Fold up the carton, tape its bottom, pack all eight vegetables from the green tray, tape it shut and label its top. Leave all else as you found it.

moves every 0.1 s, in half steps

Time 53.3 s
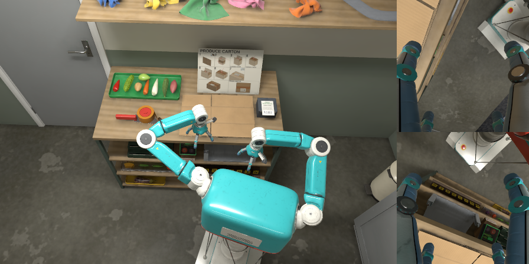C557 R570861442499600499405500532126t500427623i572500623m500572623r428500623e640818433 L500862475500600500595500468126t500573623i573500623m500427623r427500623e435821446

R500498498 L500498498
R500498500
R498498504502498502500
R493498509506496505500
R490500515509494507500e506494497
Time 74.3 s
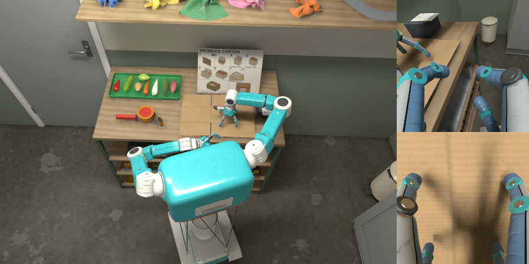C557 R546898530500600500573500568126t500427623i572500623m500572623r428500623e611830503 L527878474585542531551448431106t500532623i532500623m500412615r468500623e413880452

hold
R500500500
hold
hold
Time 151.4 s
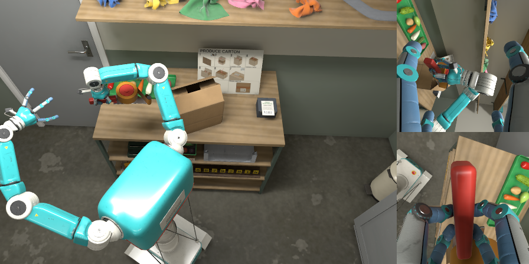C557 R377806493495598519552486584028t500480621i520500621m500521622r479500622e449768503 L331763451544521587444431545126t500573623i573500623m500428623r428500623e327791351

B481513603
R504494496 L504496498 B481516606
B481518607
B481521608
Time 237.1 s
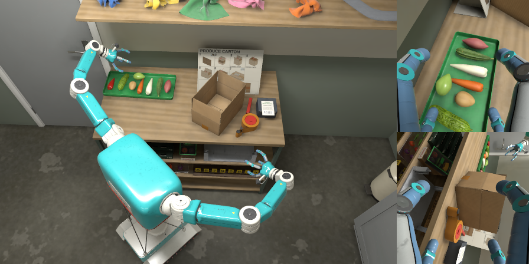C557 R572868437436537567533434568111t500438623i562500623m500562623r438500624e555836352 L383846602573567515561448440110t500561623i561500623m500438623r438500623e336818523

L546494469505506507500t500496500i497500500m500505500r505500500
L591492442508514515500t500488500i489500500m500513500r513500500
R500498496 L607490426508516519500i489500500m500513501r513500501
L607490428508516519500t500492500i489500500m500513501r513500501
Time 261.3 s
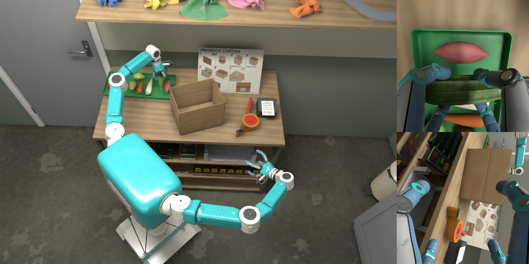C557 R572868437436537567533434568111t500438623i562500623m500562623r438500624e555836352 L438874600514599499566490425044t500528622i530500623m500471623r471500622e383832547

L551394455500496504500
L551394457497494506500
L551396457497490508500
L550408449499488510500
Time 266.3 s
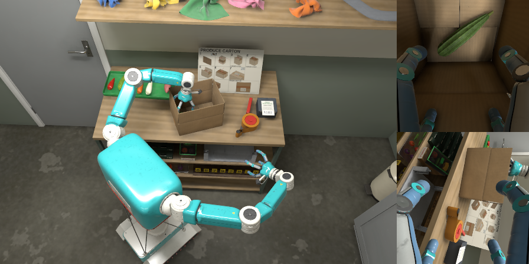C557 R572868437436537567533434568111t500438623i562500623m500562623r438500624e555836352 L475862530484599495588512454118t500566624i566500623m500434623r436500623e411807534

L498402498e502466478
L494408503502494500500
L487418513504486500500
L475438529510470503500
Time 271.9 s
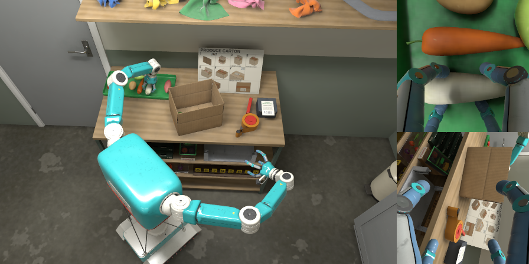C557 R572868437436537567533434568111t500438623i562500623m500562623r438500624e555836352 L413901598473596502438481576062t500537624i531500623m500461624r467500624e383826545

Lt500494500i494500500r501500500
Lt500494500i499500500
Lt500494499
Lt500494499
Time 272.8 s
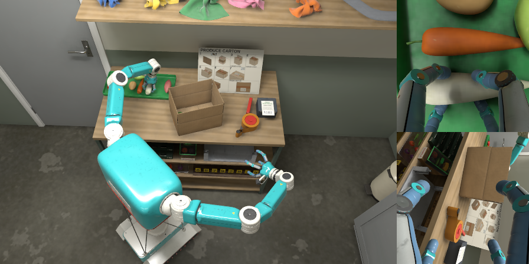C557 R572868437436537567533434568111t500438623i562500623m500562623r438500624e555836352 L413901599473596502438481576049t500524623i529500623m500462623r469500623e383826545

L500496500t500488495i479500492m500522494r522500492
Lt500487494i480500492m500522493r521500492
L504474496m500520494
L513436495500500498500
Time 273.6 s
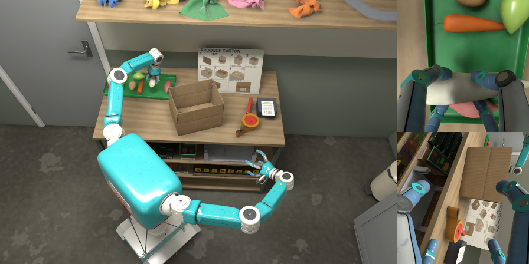C557 R572868437436537567533434568111t500438623i562500623m500562623r438500624e555836352 L424876596480598500434486574045t500523622i527500623m500464623r471500623e384818543

L567392477496492483500
L567394477496490483500
L567394477496490483500
L569396478496490483500
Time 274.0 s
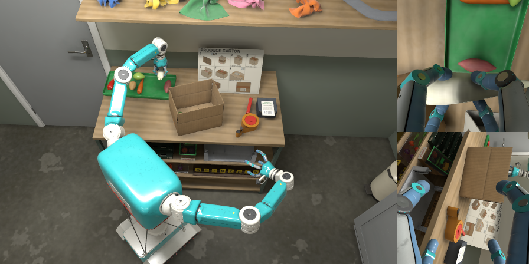C557 R572868437436537567533434568111t500438623i562500623m500562623r438500624e555836352 L439854591493600496428497569045t500523622i527500623m500464623r471500623e394812540

L574408470496490483500
L581428461498490484500
L588450450498490484500
L596472438496492483500e529482479
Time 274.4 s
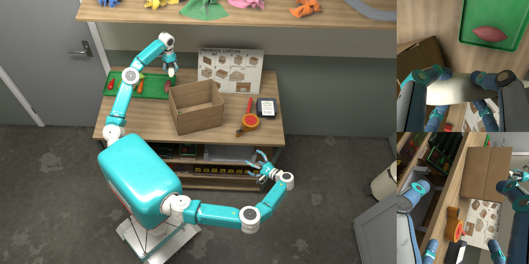C557 R572868437436537567533434568111t500438623i562500623m500562623r438500624e555836352 L458840582505600494423508563045t500523622i527500623m500464623r471500623e406808536

L600486431496492483500e524482481
L603492429498490484500
L603496427498490484500
L601496427496490481500
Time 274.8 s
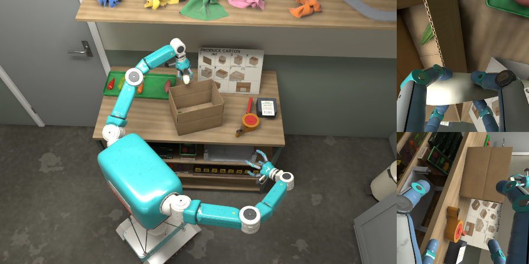C557 R572868437436537567533434568111t500438623i562500623m500562623r438500624e555836352 L481840566517598492420519558045t500523622i527500623m500464623r471500623e412805532

L601494429496490481500
L601494429496490483500
L603496427498492484500
L600498431498492484500
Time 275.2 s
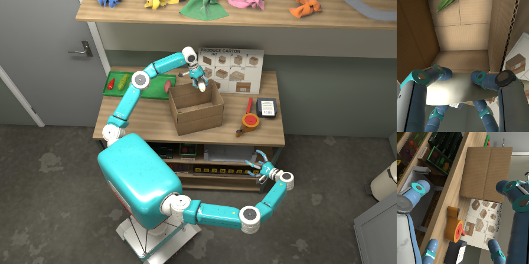C557 R572868437436537567533434568111t500438623i562500623m500562623r438500624e555836352 L504840551530595492420530552045t500523622i527500623m500464623r471500623e422805527

L588510437498492484500
L566536451497492488500
L542568469499496492500
L519598488498498496500
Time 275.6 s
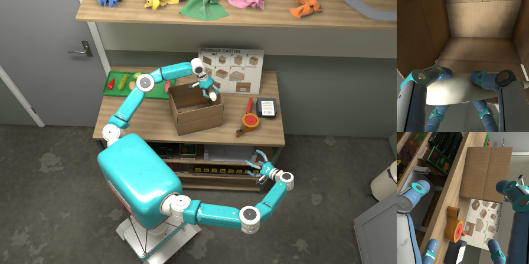C557 R572868437436537567533434568111t500438623i562500623m500562623r438500624e555836352 L517851541537592492420537548045t500523622i527500623m500464623r471500623e428808525

L504612498
L498614500
L498610500
L498608500i481501492r519501493e504538515
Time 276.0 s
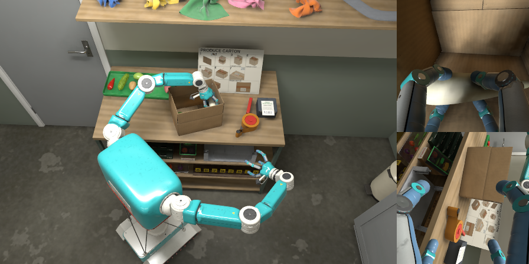C557 R572868437436537567533434568111t500438623i562500623m500562623r438500624e555836352 L517873542538592491420537547045t500523622i527500623m500464623r471500623e426817530

L498600500
L498586498
L498570498
L496554500502500500500
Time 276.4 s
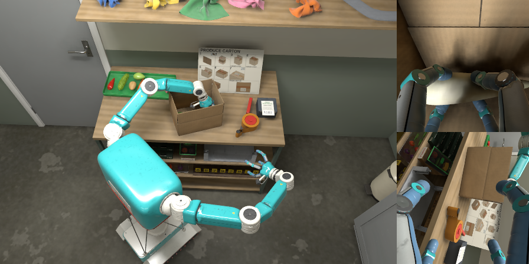C557 R572868437436537567533434568111t500438623i562500623m500562623r438500624e555836352 L517895542538592491420537547045t500523622i527500623m500464623r471500623e428825532

L498534500i481501492r519501493
L498512498i481501492r519501493
Li481501492r519501493
Li481501492m501519494r519501493
Li481501492m501519494r519501493
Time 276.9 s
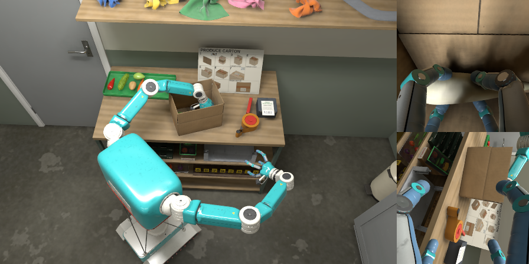C557 R572868437436537567533434568111t500438623i562500623m500562623r438500624e555836352 L517898541538592492420537548045t500523622i527500623m500464623r471500623e429827532

Lt500494498i490501497m500510498r510501497
Lt500499500i499500500m500501500r501500500
Lt500502500i501500500m500499500r499500500
Lt500503500i502500500m500497500r498500500
Lt500504500i503500500m500497500r497500500
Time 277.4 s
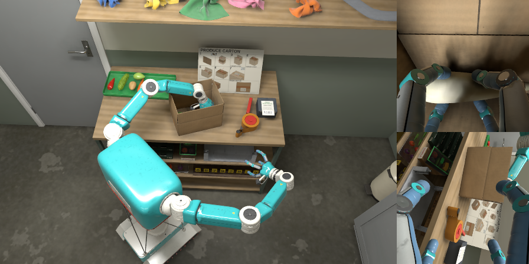C557 R572868437436537567533434568111t500438623i562500623m500562623r438500624e555836352 L517898542538592492420537548050t500525623i530500623m500462623r469500623e429827532

Lt500511500i508500500m500492500r492500500
Lt500519500i516500499m500485500r484500500
Lt500524501i522500500m500479500r478500500
Lt500518500m500485499r484500500
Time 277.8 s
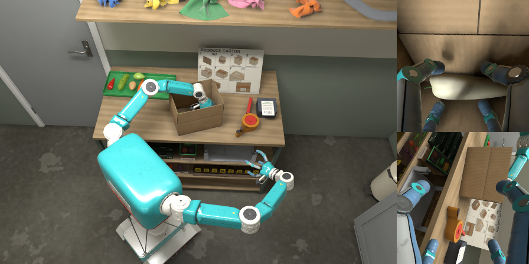C557 R572868437436537567533434568111t500438623i562500623m500562623r438500624e555836352 L517898542538592492420537547081t500543623i543500623m500449624r456500623e429827533

Lm500494500
Lt500504500m500502500r494500500
Lm500504500
L500494500t500501500r494500500
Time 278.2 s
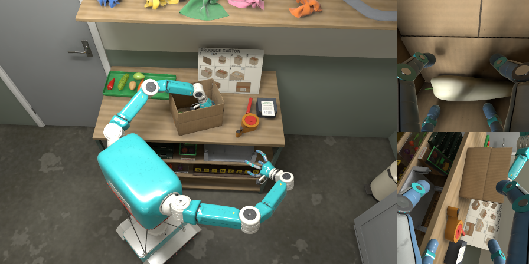C557 R572868437436537567533434568111t500438623i562500623m500562623r438500624e555836352 L517898541538592492420537547096t500553623i554500624m500444623r448500624e429827533

L500492500r495500499
L500488498m500501500r495500499
L500482498
L498466498
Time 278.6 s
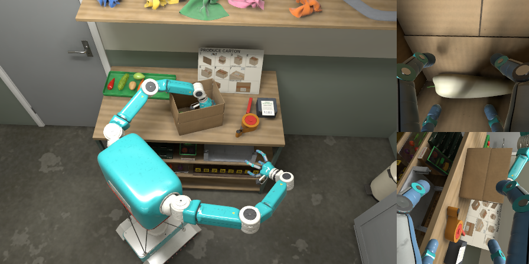C557 R572868437436537567533434568111t500438623i562500623m500562623r438500624e555836352 L517896542538592492420537547095t500554623i554500624m500446623r446500623e428826532

L498446498
L498424498
L498410500
L498402500
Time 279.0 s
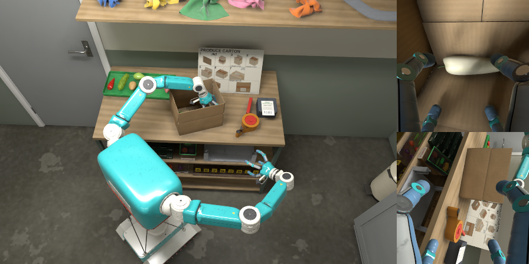C557 R572868437436537567533434568111t500438623i562500623m500562623r438500624e555836352 L517881542538592492420537547095t500554623i554500624m500446623r444500623e427819531

L498402498r499500500
L500400496r501500500
L498400498
L498402498r502500500
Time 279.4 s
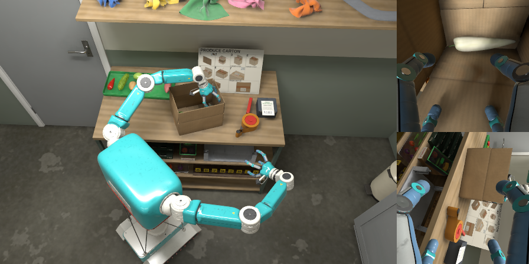C557 R572868437436537567533434568111t500438623i562500623m500562623r438500624e555836352 L517861542538592492420537547094t500554623i554500624m500446623r445500623e426811528

L498402500
L487412507
L470426519500502502500
L445444538502504504500
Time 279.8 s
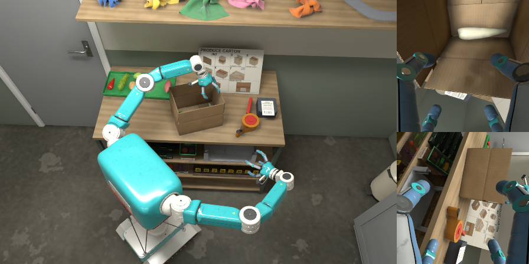C557 R572868437436537567533434568111t500438623i562500623m500562623r438500624e555836352 L514842544537593492420536548094t500554623i554500624m500446623r446500623e427806524

L419466559504506504500
L403480572505508507500
L397486575505508509500
L397488573505508509500
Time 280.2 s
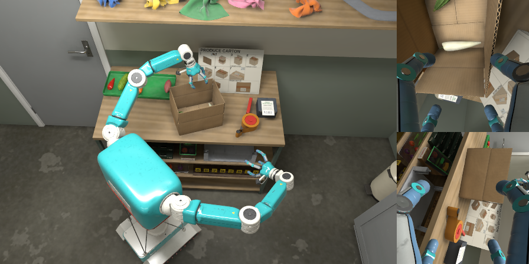C557 R572868437436537567533434568111t500438623i562500623m500562623r438500624e555836352 L495837558532594493421531553094t500554623i554500624m500446623r446500623e415804530

L397494573505508507500
L401510571505510507500
L408536566505510509500
L417560561505508509500
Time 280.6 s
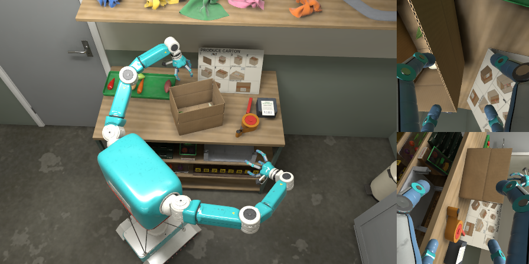C557 R572868437436537567533434568111t500438623i562500623m500562623r438500624e555836352 L474840574527596494424525560094t500554623i554500624m500446623r446500623e403806535

L421574559505508509500
L423580558505508509500e454528519
L423584556507508509500e456528517
L423582554507508507500e460532520
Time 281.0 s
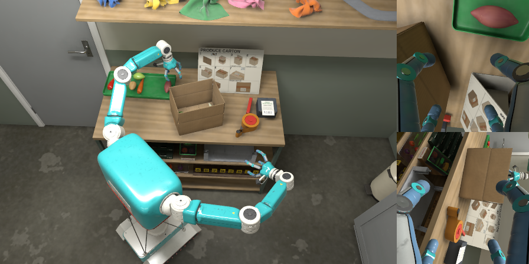C557 R572868437436537567533434568111t500438623i562500623m500562623r438500624e555836352 L458858587520598497426517565094t500554623i554500624m500446623r446500623e392812540

L423584556505508507500e466536516
L423584556505508507500
L423582556505508509500
L439562543505506507500
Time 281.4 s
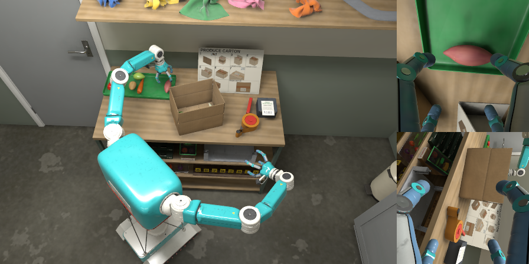C557 R572868437436537567533434568111t500438623i562500623m500562623r438500624e555836352 L441877599515599499430511570094t500554623i554500624m500446623r446500623e386821544

L470530519
hold
L500494498
hold
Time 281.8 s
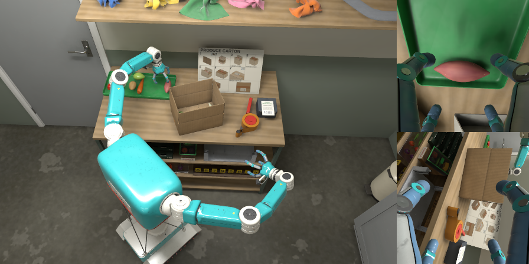C557 R572868437436537567533434568111t500438623i562500623m500562623r438500624e555836352 L437881602514599500430509571094t500554623i554500624m500446623r446500623e385822545

hold
L518512498500510500500t500496500i496500500m500505500r506500500
L532530498500518500500
L532540498500516500500t500496500m500505500
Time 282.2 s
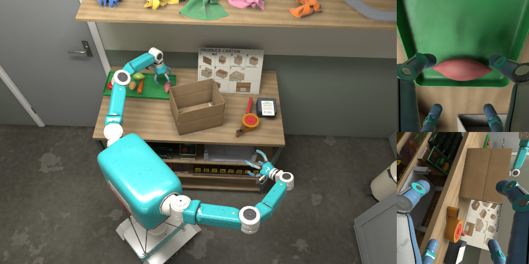C557 R572868437436537567533434568111t500438623i562500623m500562623r438500624e555836352 L441884602514599499435509576089t500551623i551500623m500449623r449500623e389825545

L522540499500510500500t500497500i496500500m500504500r503500500
L512538499500506500500
L506538499t500498500
L504532498t500499500i496500500m500505500r505500500
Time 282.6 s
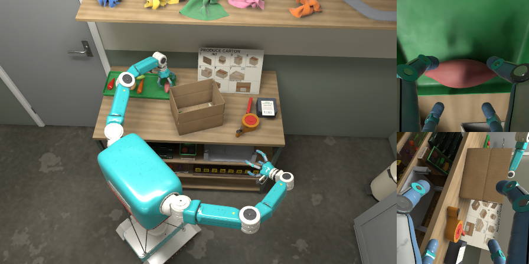C557 R572868437436537567533434568111t500438623i562500623m500562623r438500624e555836352 L444893602513599498439510579083t500548623i548500623m500452623r452500623e393830546

L500524498t500495500i489500499m500512499r513500499
L494510499t500499500i497500500m500503500r503500500
L488502501i502500500m500497500r497500500
L486502500t500502500
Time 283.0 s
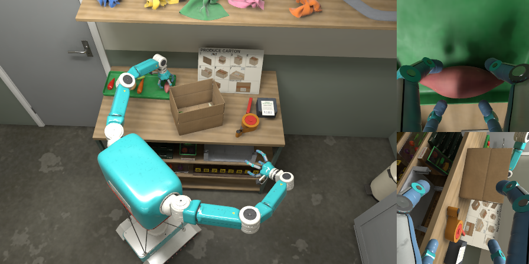C557 R572868437436537567533434568111t500438623i562500623m500562623r438500624e555836352 L444897602514599498439510579075t500546623i543500623m500458623r458500623e392831546

L486508500i504500500m500495500
L486510500
L486508500
hold
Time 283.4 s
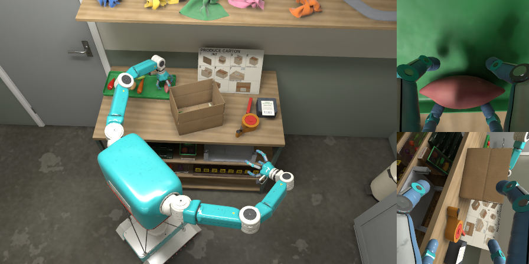C557 R572868437436537567533434568111t500438623i562500623m500562623r438500624e555836352 L441899602514599498439510579081t500547623i547500623m500453623r453500623e390832547

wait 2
Lr499500501
hold
L496500500m500501500
hold
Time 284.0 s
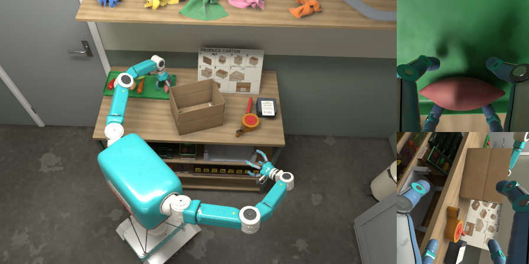C557 R572868437436537567533434568111t500438623i562500623m500562623r438500624e555836352 L441900602514599498439510579082t500547623i547500623m500452623r452500624e390832547

Lr501500500
hold
Lr502500499
L498500500t500496500i496500500r499500499
L498504500t500495500i495500500m500501500r499500500
L498508498t500495500
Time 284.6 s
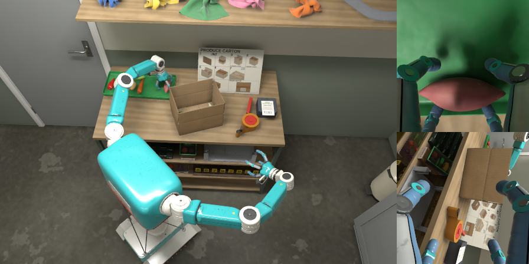C557 R572868437436537567533434568111t500438623i562500623m500562623r438500624e555836352 L441900602514599498439510579080t500544623i544500623m500451623r451500623e390832547

Lt500495500i495500500m500501500
L498502500t500495500i495500500m500501500
Lt500495500i495500500
Lt500495500i495500500
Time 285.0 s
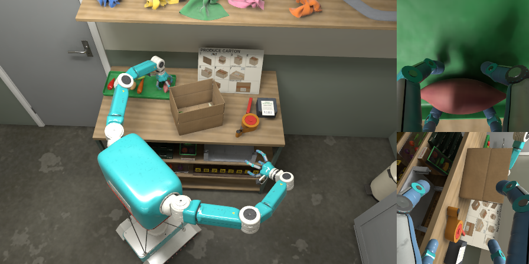C557 R572868437436537567533434568111t500438623i562500623m500562623r438500624e555836352 L441901602513599498439510579074t500539623i539500623m500452623r450500623e390833547

Lt500495500i495500500
Lt500495500i495500500
Lt500495500i495500500
L500494498t500495500i494500500
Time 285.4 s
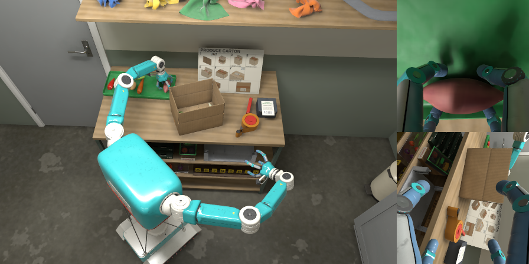C557 R572868437436537567533434568111t500438623i562500623m500562623r438500624e555836352 L441901602513599498439510579068t500533623i534500623m500452623r450500623e390833547

Lt500495500i494500500
Lt500495500i494500500
L498498500t500495500i494500500
Lt500495500i494500500
